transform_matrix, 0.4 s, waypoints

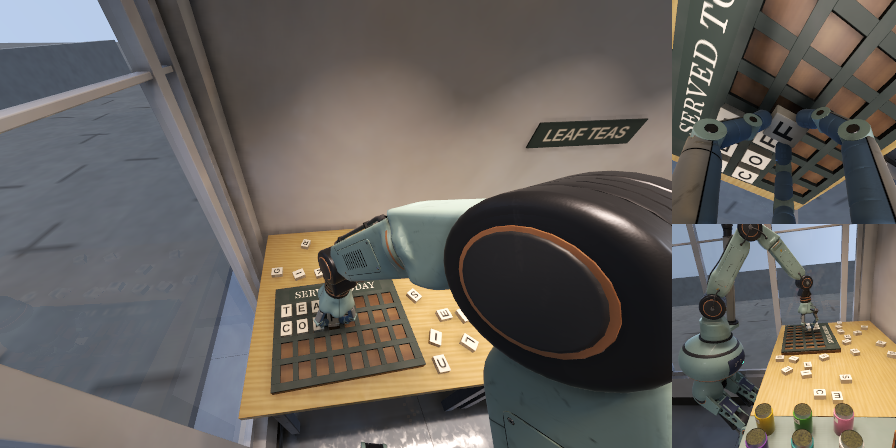R 357 262 61, 3 7 -100, -96 -27 -4, 30, tips 0 -22 146, 20 11 146, -21 12 146. Base. Camera 62 220 671, 74 9 -66, 12 -99 0
matrix: 0.276 -0.961 0.026 0.357 -0.959 -0.273 0.071 0.262 -0.061 -0.045 -0.997 0.061; gripper: 0.030; thumb: 0.000 -0.022 0.146; index: 0.020 0.011 0.146; middle: -0.021 0.012 0.146
base: 0.000 0.000 0.000

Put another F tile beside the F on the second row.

matrix: 0.291 -0.956 0.024 0.359 -0.954 -0.289 0.081 0.261 -0.070 -0.046 -0.996 0.046; gripper: 0.016; thumb: 0.000 -0.015 0.143; index: 0.009 0.005 0.141; middle: -0.011 0.007 0.141
